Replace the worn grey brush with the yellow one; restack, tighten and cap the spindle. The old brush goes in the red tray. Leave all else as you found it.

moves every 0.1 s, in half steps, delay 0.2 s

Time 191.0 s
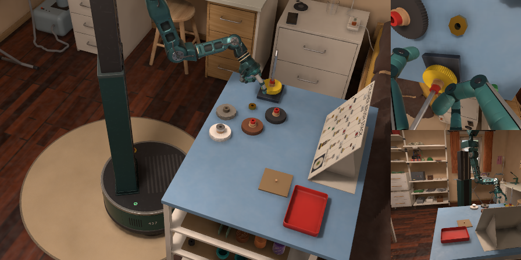C545 R571864683531595502446515583095t500429652i481489599m435537653e479814682

R477516401500528502500
R477516399498528502500
R477516399498530502500
R479514409498528500500
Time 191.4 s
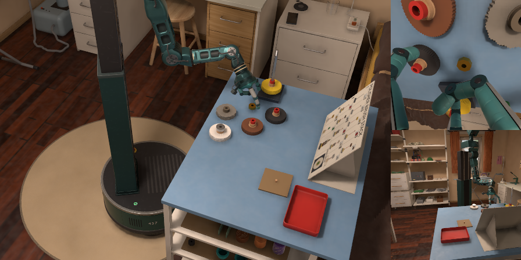C545 R566867661530595496465514593095t500429652i481489599m435537653e477815678

R484512422498524500500
R488510444500516502500
R493506466500510502500
hold
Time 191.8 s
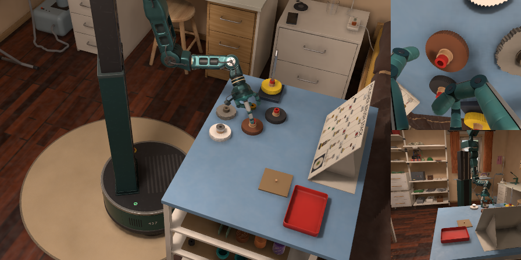C545 R562869643528596492482514597095t500429652i481489599m435537653e478814675

R500502496
hold
hold
R500520500
R502540500
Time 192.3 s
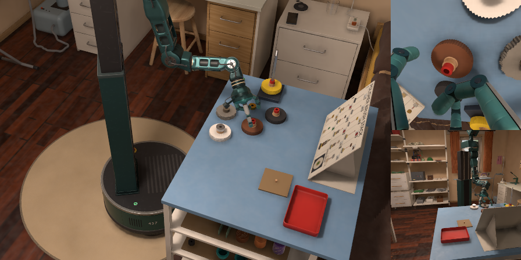C545 R562869641527596491483514598095t500429652i481489599m435537653e478814675

R502558500
R502566500
R500556502
R500536502
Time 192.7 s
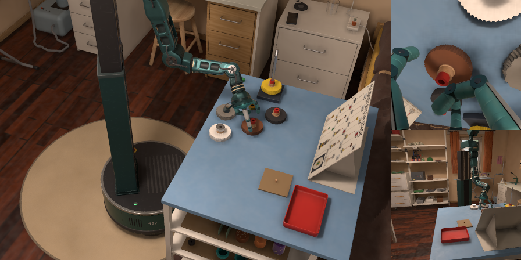C545 R562878641527596491483514598095t500429652i481489599m435537653e479814675

R500518500
hold
hold
hold
